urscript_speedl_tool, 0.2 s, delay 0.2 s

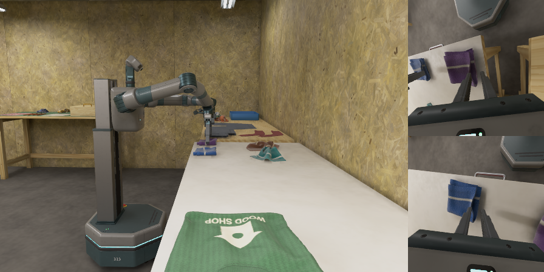R 25 341 1893, -1 90 -43, 1 43 90, 27. L 46 341 2213, -3 90 -43, 6 43 90, 28. Base. Camera 1206, 0 16 99, 100 0 0

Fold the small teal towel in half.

speedl(in_tool([-0.028, -0.021, -0.058, -0.36, -0.03, 0.01]), a=5) # right
rq_move(194) # right
speedl(in_tool([-0.017, -0.012, -0.062, -0.32, -0.01, -0.06]), a=5) # left
rq_move(194) # left
set_base([0.000, 0.000, 0.00])
